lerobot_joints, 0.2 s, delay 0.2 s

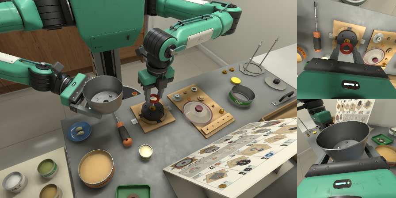R joints 114 70 -129 133 -17 -12 -75, 537 -170 142, 63 73 -26, 76 -65 -1, 105. L joints 96 18 -88 95 96 -93 78, 559 -1 111, 0 0 -100, -1 100 0, 42. Torso joints 540. Base. Camera 906 -230 550, -58 35 -74, 46 89 6
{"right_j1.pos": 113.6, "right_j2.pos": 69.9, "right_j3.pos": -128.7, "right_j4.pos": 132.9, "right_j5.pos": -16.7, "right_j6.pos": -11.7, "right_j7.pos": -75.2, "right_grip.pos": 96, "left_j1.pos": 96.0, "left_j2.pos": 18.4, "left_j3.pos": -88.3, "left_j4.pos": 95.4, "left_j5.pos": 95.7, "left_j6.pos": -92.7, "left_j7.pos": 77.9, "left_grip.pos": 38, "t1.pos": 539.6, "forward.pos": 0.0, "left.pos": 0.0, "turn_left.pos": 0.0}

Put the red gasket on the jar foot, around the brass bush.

{"right_j1.pos": 113.6, "right_j2.pos": 70.0, "right_j3.pos": -128.6, "right_j4.pos": 132.9, "right_j5.pos": -16.8, "right_j6.pos": -11.7, "right_j7.pos": -75.2, "right_grip.pos": 90, "left_j1.pos": 93.2, "left_j2.pos": 18.8, "left_j3.pos": -91.3, "left_j4.pos": 96.4, "left_j5.pos": 92.7, "left_j6.pos": -89.2, "left_j7.pos": 78.2, "left_grip.pos": 35, "t1.pos": 539.7, "forward.pos": 0.0, "left.pos": 0.1, "turn_left.pos": 0.0}
